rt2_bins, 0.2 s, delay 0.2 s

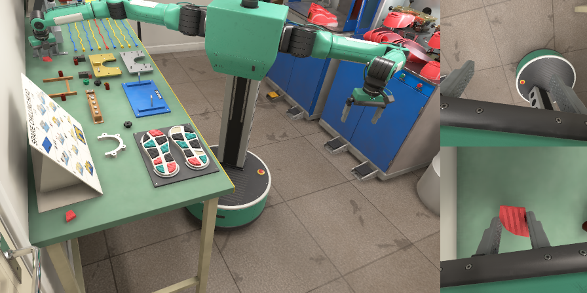R 173 -998 918, -15 -20 -97, -85 53 2, 37. L 346 525 1054, 0 0 -100, 29 -96 0, 110. Base. Camera 1475 225 1700, -76 -15 -63, -27 96 9

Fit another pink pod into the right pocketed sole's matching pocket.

0 142 170 153 144 136 183 196 128 128 128 128 128 128 0 128 128 128
